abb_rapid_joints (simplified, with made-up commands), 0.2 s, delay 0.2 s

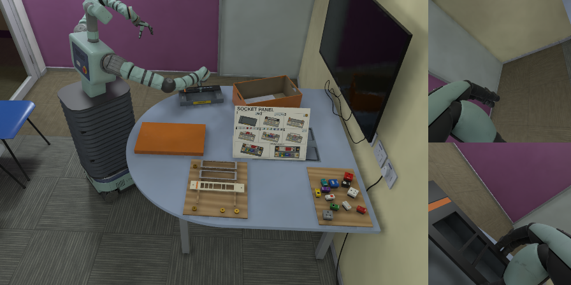R joints 53 56 -40 61 120 -73 -39, 598 -332 64, 0 0 -100, 51 86 0, 50, tips 13 9 105, 20 71 105, 6 71 105. L joints 115 64 -79 125 107 -99 119, 460 100 333, 0 0 -100, -100 0 0, 81, tips 13 10 103, 18 -89 104, 3 -89 105. Torso joints 218. Base. Camera -615 -1927 1419, 47 56 -68, 77 -63 2
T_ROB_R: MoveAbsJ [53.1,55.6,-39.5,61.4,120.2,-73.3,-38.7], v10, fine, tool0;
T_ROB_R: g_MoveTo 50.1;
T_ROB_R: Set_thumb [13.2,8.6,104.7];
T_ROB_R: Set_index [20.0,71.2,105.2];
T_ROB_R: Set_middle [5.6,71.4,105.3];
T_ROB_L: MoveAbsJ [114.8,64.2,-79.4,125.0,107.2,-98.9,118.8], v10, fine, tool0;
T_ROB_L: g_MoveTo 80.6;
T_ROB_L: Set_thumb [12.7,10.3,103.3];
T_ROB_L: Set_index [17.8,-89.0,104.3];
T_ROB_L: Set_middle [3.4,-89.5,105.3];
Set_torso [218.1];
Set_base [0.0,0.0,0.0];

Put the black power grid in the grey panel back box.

T_ROB_R: MoveAbsJ [52.5,54.5,-39.3,60.1,119.7,-72.6,-40.2], v40, fine, tool0;
T_ROB_R: g_MoveTo 35.5;
T_ROB_R: Set_thumb [15.0,37.1,98.6];
T_ROB_R: Set_index [18.8,55.4,103.2];
T_ROB_R: Set_middle [5.2,57.6,102.3];
Set_base [0.1,0.1,0.0];
